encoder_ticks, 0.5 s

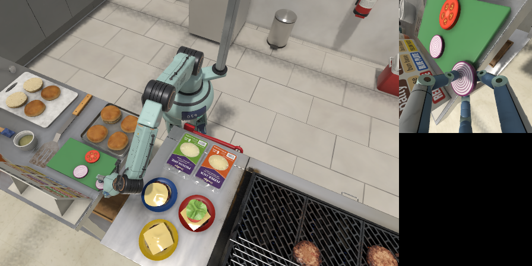R joints 39 61 65 -45 64 -59, 372 -527 9, -48 -48 -74, 52 52 -68, 22, tips 0 -22 145, 15 9 145, -15 9 145. Torso joints 317. Base. Camera 901 -339 1121, -49 23 -84, 35 93 5
2491,2740,2789,1536,2782,1381,22,0,-22,145,15,9,145,-15,9,145,317,0,0,2048

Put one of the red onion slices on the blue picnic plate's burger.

2483,2719,2794,1507,2819,1388,0,0,-13,143,6,3,140,-6,3,140,317,0,0,2048
